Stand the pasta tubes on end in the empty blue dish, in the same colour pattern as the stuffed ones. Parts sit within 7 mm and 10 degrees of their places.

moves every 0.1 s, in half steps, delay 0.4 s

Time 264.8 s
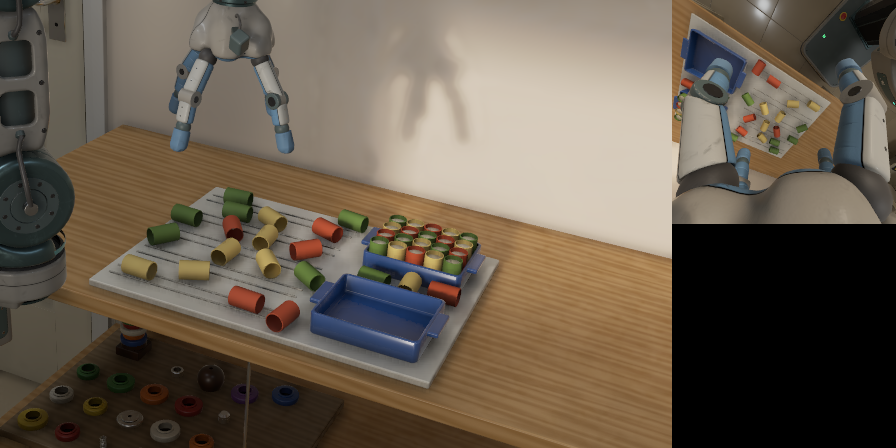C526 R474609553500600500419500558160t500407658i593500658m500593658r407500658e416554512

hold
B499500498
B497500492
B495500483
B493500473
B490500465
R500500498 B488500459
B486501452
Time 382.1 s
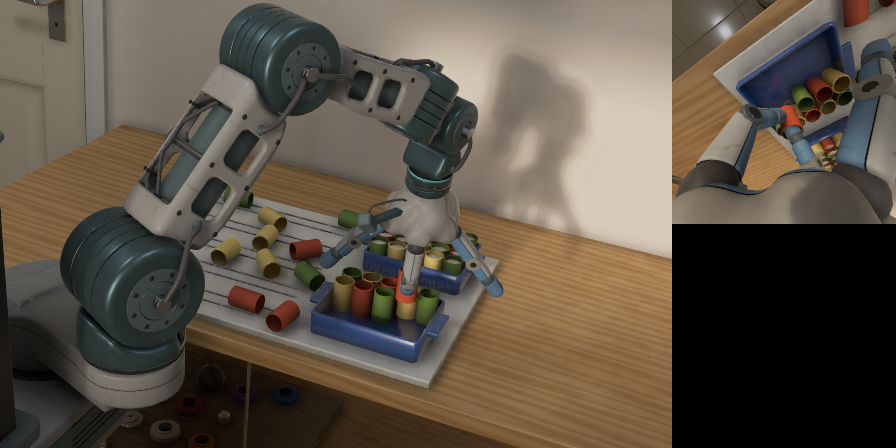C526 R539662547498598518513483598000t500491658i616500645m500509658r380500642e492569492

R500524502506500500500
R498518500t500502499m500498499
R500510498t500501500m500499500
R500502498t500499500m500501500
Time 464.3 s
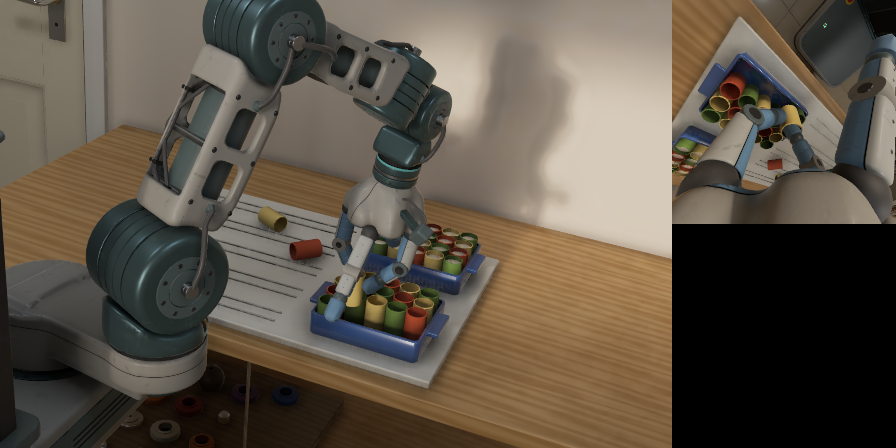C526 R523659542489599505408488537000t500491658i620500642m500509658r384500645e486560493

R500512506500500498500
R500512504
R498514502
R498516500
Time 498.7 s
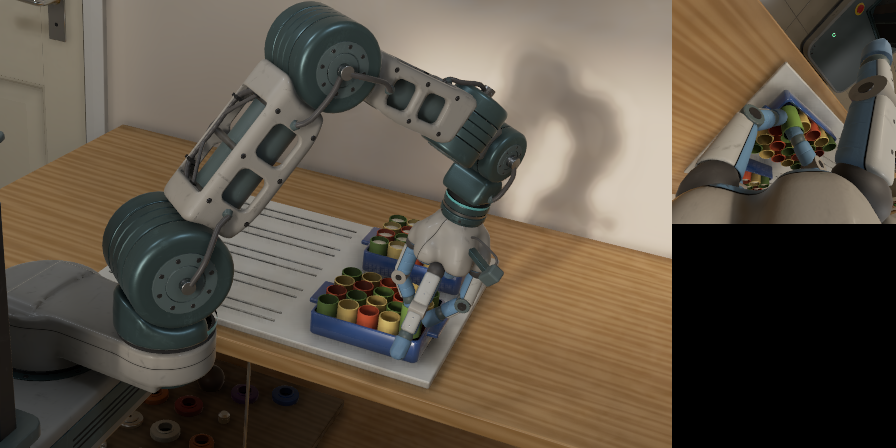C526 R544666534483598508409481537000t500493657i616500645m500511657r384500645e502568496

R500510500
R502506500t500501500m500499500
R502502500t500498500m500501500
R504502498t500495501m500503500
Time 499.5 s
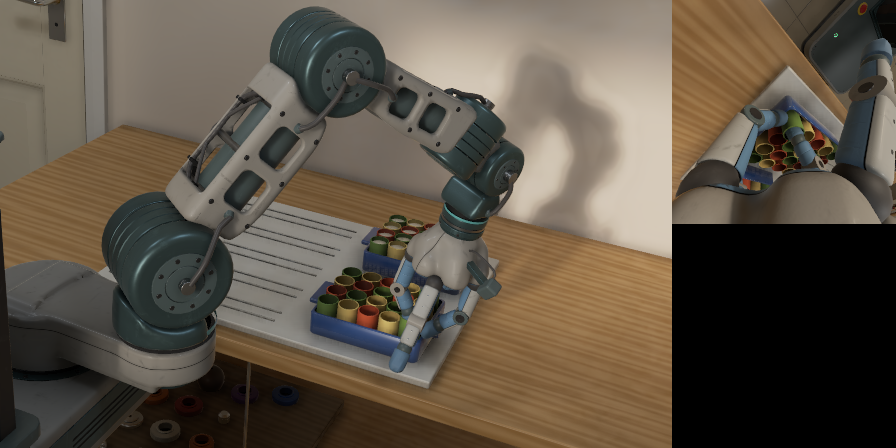C526 R545670534483598508409481537002t500492657i616500645m500513657r384500645e504569496

Ri506500495r494500495
R500498500i505500496r495500496
R500490500i503500497r497500497
R500480500t500493500m500506500
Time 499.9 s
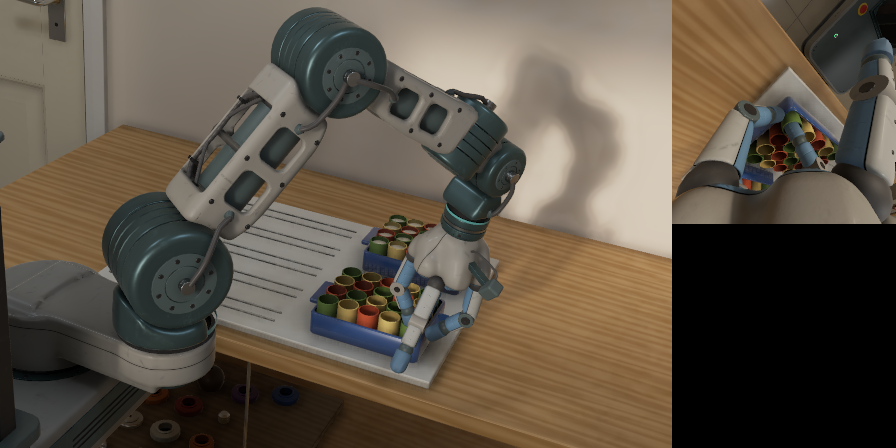C526 R545670534483598508409481537009t500486657i618500643m500515657r382500643e504569496

R500468500t500482500m500518500
R500458498t500481500m500519500
R498444492
R493436484
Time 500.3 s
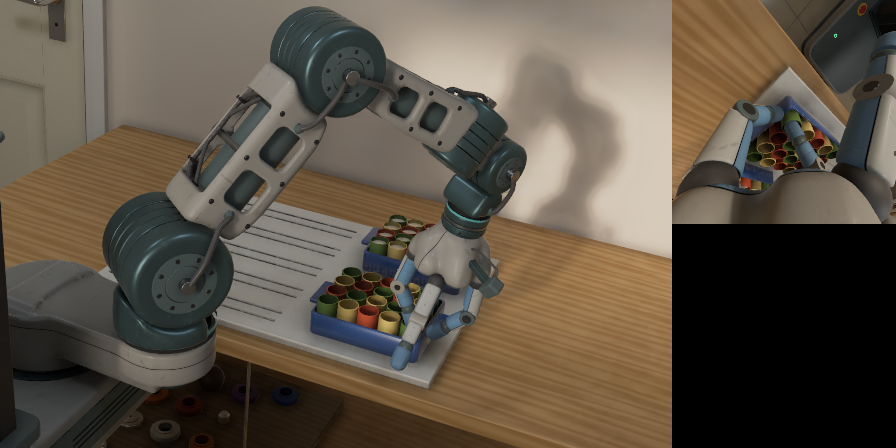C526 R545668534483598508409481537012t500485657i623500639m500515657r377500639e503568496

R493438474
R492448466
R494460464
R498472466
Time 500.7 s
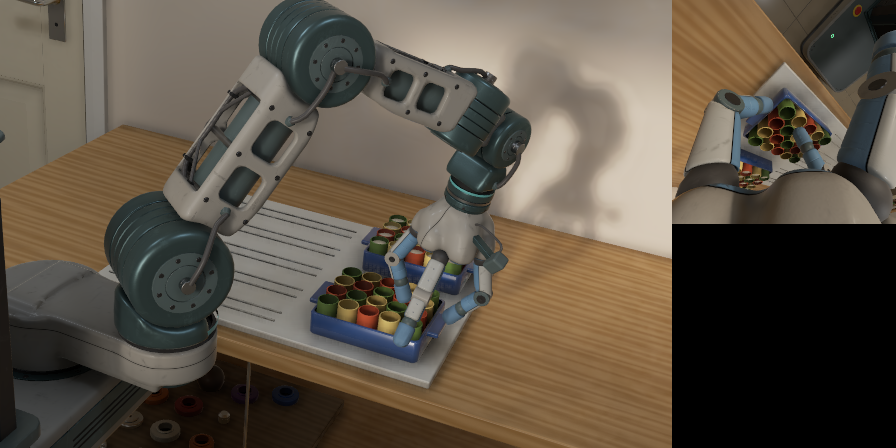C526 R544657532484598508409482537048t500466657i624500638m500533657r376500638e499565493

R502486472
R505494480
R503498490
hold
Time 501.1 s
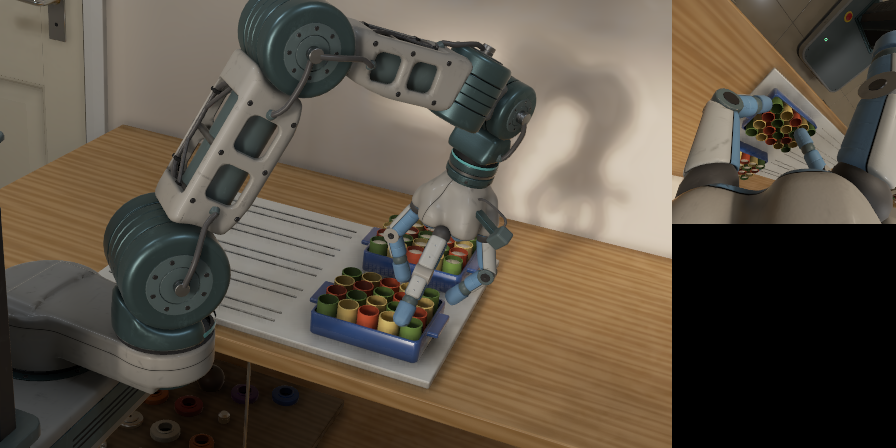C526 R543647525483598508409482537050t500466657i624500638m500534657r376500638e495561488

hold
hold
hold
hold
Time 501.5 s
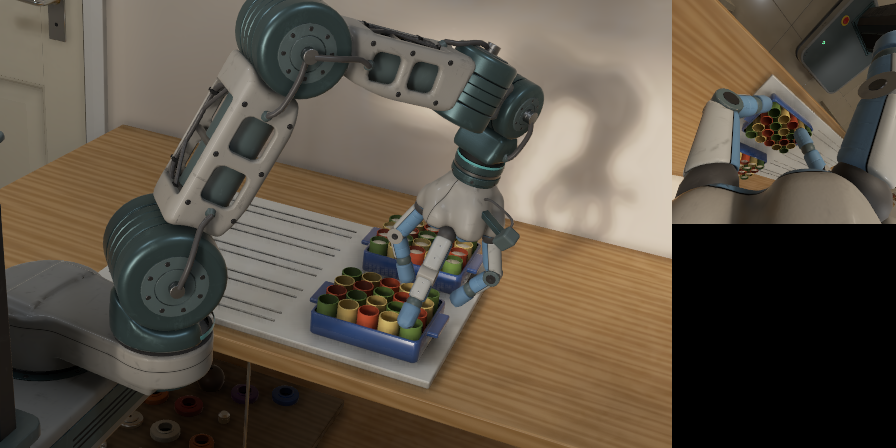C526 R544647522483598508409481537050t500466657i624500638m500534657r376500638e494561486

hold
hold
hold
hold
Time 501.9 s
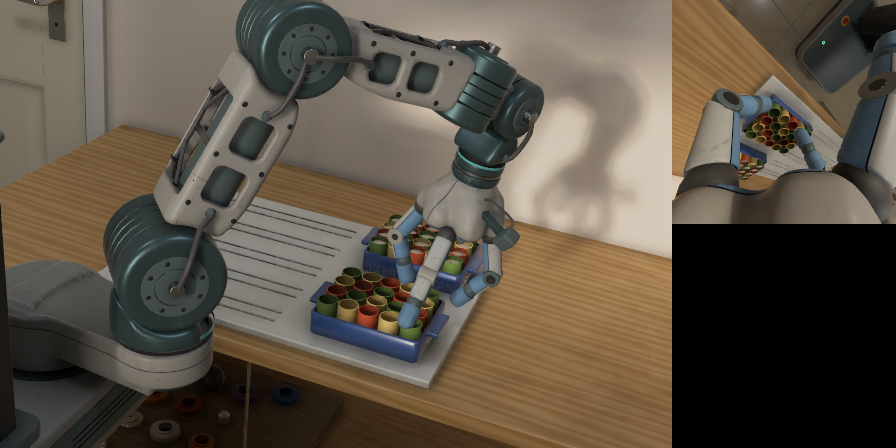C526 R544647522483598508409481537050t500466657i624500638m500534657r376500638e494561486

hold
hold
hold
hold
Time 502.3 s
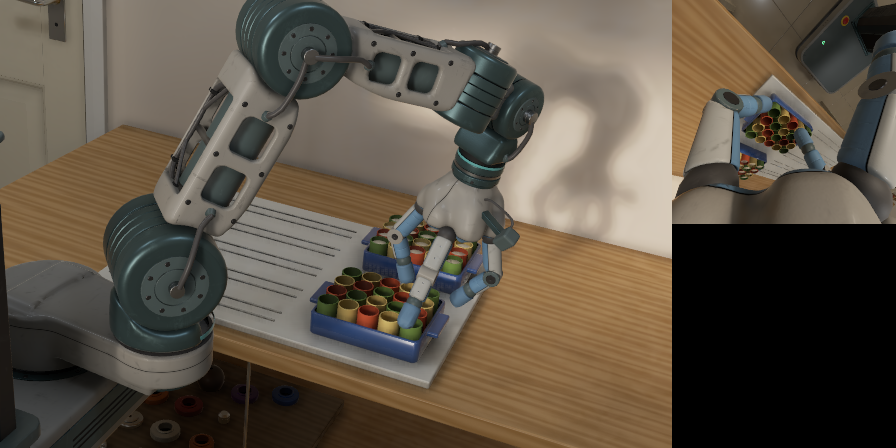C526 R544647522483598508409481537050t500466657i624500638m500534657r376500638e494561486

done
